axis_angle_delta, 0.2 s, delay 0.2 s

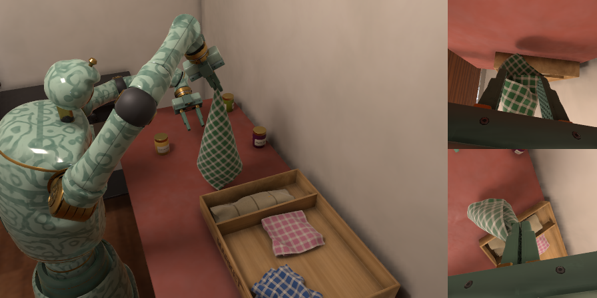R 580 -57 377, 44 -1 -90, 88 -18 44, 2. L 550 123 138, 6 -82 -57, 100 0 10, 44. Base. Camera 239 -1020 906, 28 75 -60, 93 -35 -1

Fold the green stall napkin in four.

right rotation: -0.53 -0.06 0.85 0.1; gripper: 0.1
base: 0.0 0.0 0.0
